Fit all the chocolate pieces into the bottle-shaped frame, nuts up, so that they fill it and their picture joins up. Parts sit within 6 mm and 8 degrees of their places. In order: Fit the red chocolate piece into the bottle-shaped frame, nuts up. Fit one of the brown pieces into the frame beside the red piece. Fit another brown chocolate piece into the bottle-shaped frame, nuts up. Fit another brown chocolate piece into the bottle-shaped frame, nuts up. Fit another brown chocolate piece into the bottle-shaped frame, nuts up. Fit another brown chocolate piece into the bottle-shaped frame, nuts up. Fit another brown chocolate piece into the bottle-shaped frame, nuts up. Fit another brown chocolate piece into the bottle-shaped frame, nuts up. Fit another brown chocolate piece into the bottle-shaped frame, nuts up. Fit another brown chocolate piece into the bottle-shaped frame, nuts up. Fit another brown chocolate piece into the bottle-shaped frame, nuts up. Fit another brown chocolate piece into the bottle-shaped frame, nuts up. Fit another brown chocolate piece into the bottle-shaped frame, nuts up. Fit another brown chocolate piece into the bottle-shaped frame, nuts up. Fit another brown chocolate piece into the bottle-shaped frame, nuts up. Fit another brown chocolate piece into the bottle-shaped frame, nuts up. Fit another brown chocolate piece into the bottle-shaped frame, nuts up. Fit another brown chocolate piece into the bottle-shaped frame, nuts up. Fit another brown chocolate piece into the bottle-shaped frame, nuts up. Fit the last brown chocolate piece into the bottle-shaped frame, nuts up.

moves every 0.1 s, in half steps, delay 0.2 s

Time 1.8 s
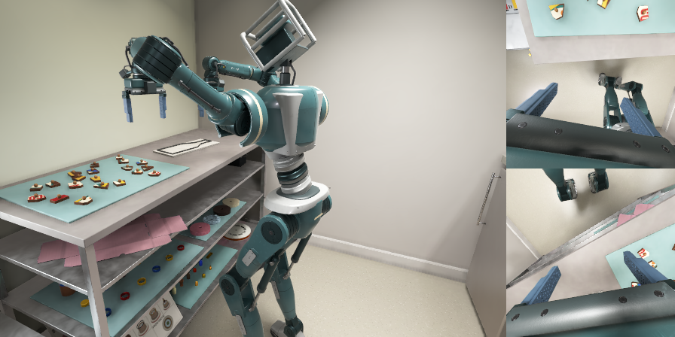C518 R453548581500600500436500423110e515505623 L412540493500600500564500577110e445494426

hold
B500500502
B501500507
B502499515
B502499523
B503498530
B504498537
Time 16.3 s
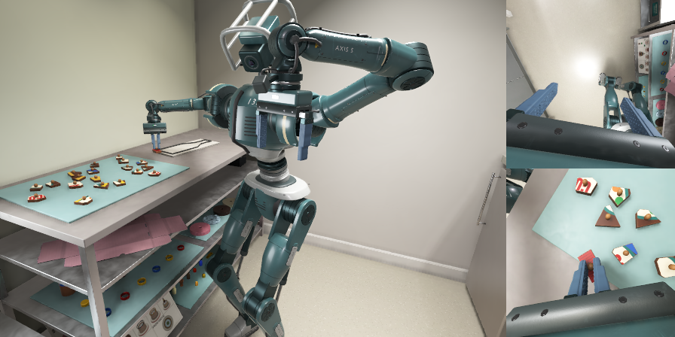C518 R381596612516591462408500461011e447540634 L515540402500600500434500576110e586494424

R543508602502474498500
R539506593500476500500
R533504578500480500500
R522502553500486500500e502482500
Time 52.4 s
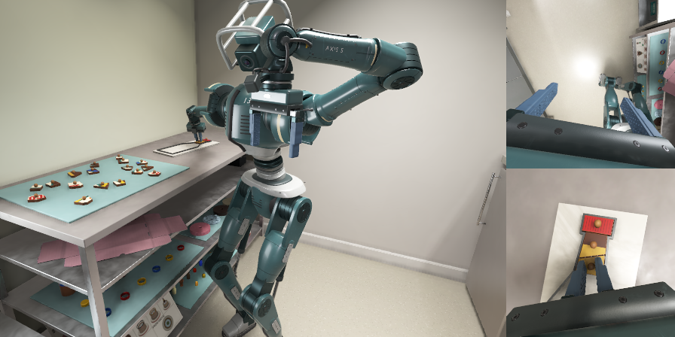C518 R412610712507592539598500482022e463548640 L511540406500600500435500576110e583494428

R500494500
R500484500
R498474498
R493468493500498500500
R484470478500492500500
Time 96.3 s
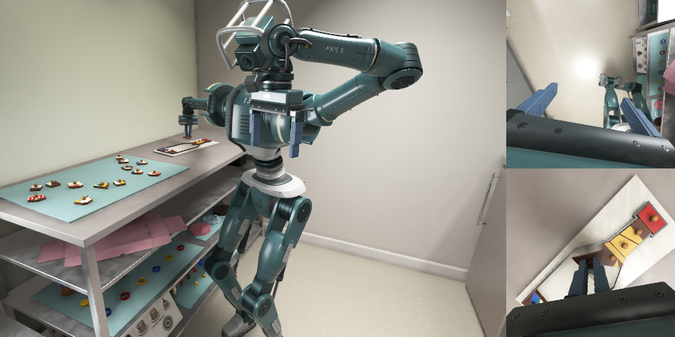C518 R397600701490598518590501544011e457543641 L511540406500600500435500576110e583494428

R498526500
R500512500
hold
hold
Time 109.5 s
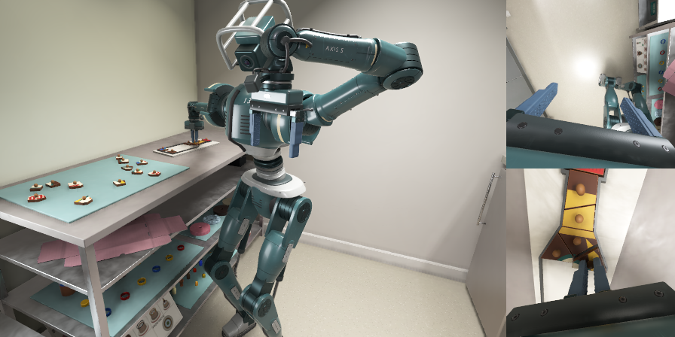C518 R409608693499600500598501482011e463548640 L512540406500600500435500576110e583494428

R500510502
R502508502
R502506502
R502504502
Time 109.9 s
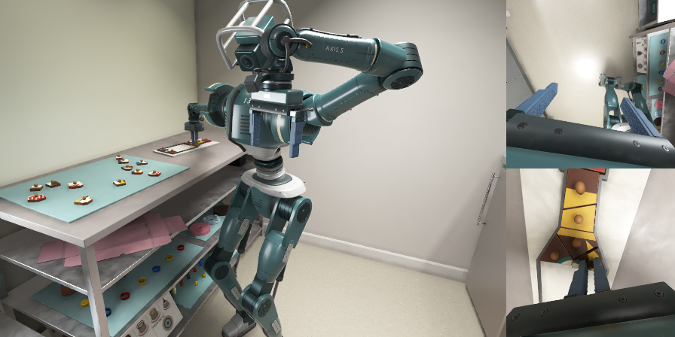C518 R409610693499600500598501482011e462549640 L511540406500600500435500576110e583494428

R500504502
hold
hold
R500500500500500500511
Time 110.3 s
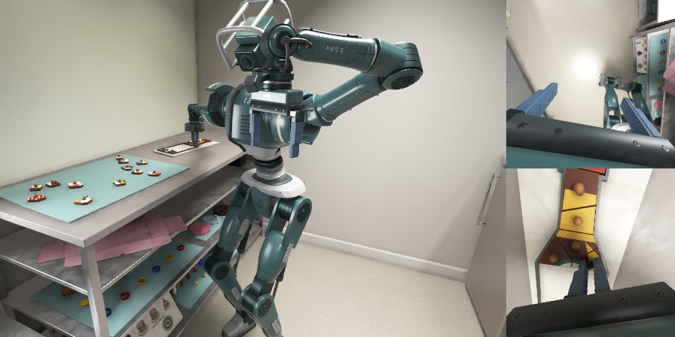C518 R409611693499600500598501482011e462549640 L511540406500600500435500576110e583494428

hold
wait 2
R500498500
R500490500
R498478498
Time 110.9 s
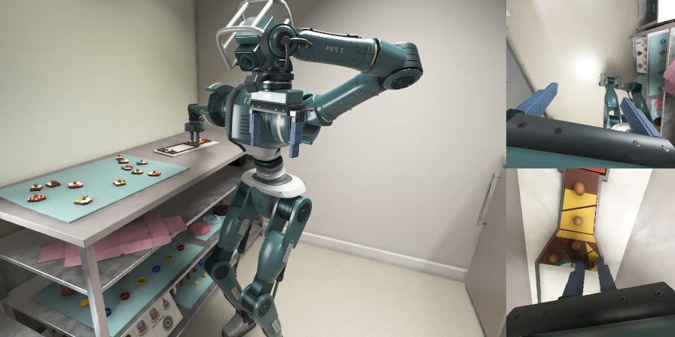C518 R409611693499600500598501482022e462549640 L511540406500600500435500576110e583494428

R497470493500498500500e506496501
R495466485e510496502
R487474463500494500500
R479484441500490500500
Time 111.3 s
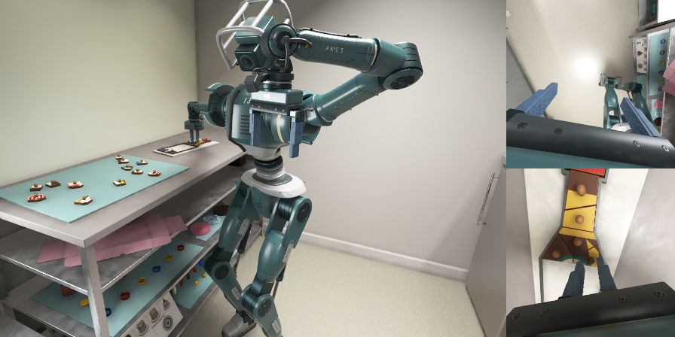C518 R408606692499600500599501483022e464547640 L511540406500600500435500576110e583493428

R466492424498488498500
R456494412498486498500
R454494403500484500500e504508499
R461494400500484502500e507512497
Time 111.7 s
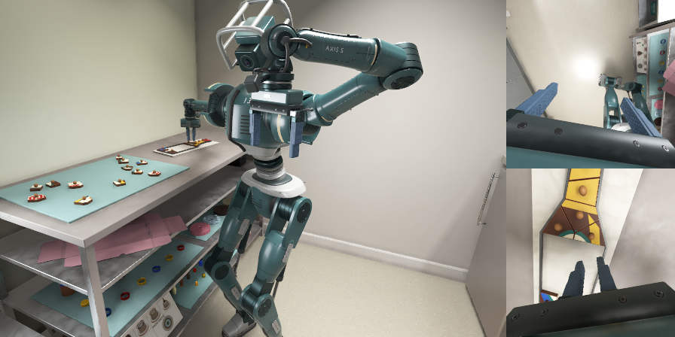C518 R403602679500600499600500490022e467547640 L512540406500600500435500576110e583494428

R469496398498484500500e500510498
R476496397498484500500e502506498
R480498394498486500500e496506499
R485496393500486500500e494506499
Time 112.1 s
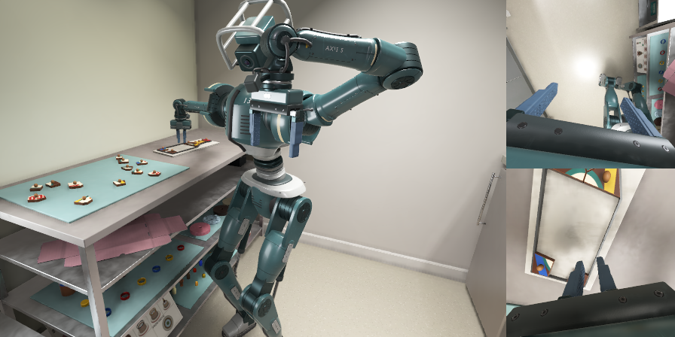C518 R395601657500600500600500502022e468549640 L512540406500600500435500576110e583494428

R486496393500484500500e488504500
R486498395498484500500e480502500
R482498395498484500500e469502500
R480498394498484500500e460502498
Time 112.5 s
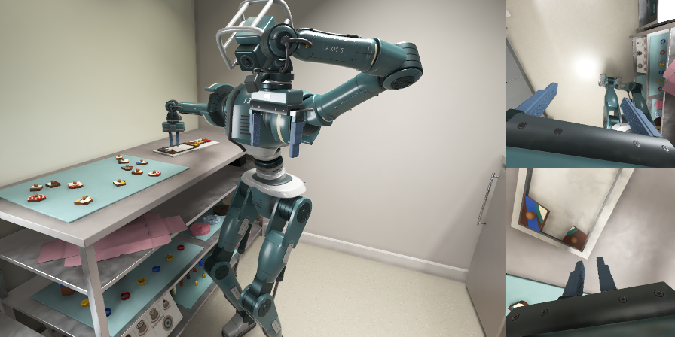C518 R391600635500600500599500513022e465550640 L511540406500600500435500576110e583494428

R478500396498484500500e448502496
R476500397500484500500e438498494
R474500397500484500500
R474500395498484500500
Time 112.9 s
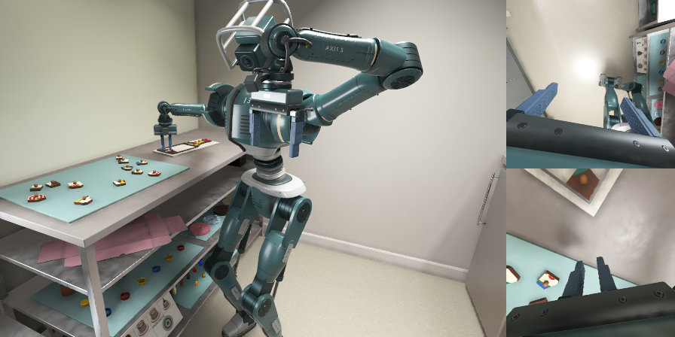C518 R386600612500600499597500525022e455550639 L511540406500600500435500576110e583494428

R474502395498484500500
R472502396498484502500e417486475
R472502396500484502500e412482468
R472502396500484500500e410476462
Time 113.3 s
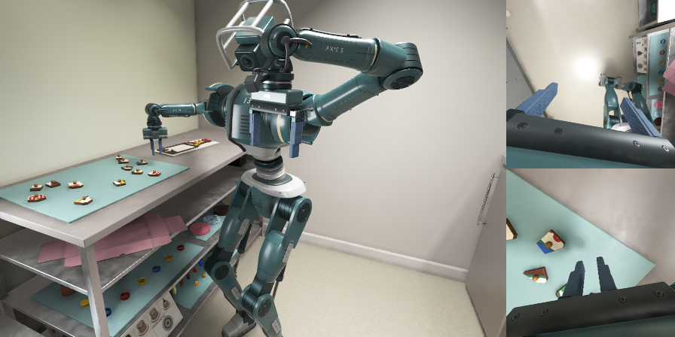C518 R380600590500600500593500536022e437546636 L511540406500600500435500576110e583493428

R474504395498484500500
R472504396498484500500
R474504397500484500500
R474504395500484500500
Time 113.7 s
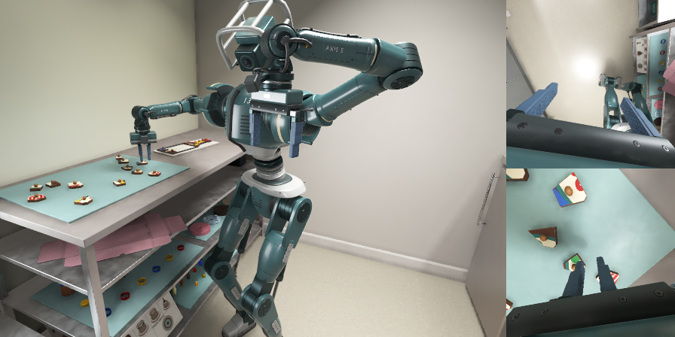C518 R374601568500600499588500547022e417539626 L511540406500600500435500576110e583494428

R474506395498484502500
R473506399498484502500
R475506409498486500500
R479506420500488500500
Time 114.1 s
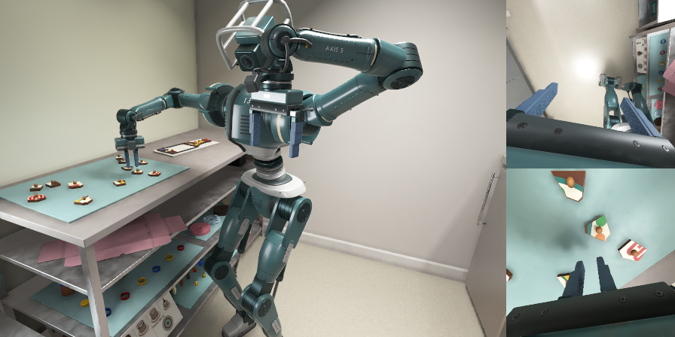C518 R368602546500600499582500557022e400531609 L511540406500600500435500576110e583494428

R487508444500492502500e472486446
R492510468e484492466
R494508487498498500500e494496487
R499504496
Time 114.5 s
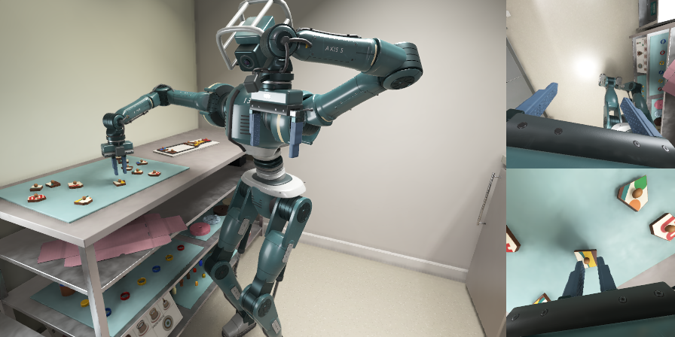C518 R364604531500600500577500563022e393528597 L511540406500600500435500576110e583493428

hold
hold
R500510502
R500522502
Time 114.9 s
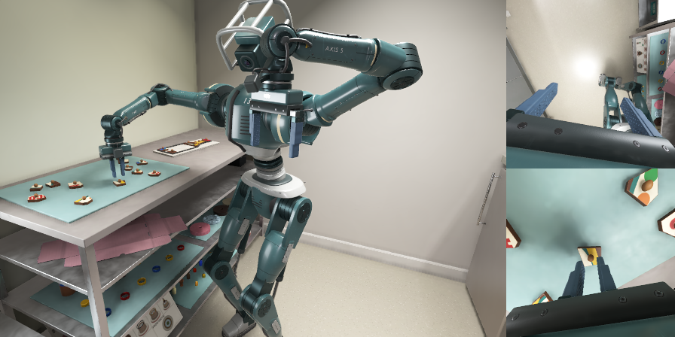C518 R364605530501600499577500564022e393528596 L511540406500600500435500576110e583494428

R500528502
R500526500
R500520500
R500510500
